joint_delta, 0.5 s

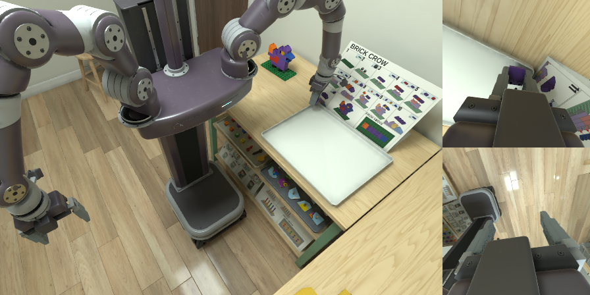R joints 60 11 42 93 0 34 -60, 239 -499 236, 0 0 -100, 0 -100 0, 94. L joints 75 44 40 78 0 18 123, 162 564 64, 0 0 -100, -31 95 0, 31. Torso joints 796. Base. Camera 654 -273 866, -51 32 -80, 55 83 -2

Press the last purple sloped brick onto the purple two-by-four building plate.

L642416472543495570324469 B500500500
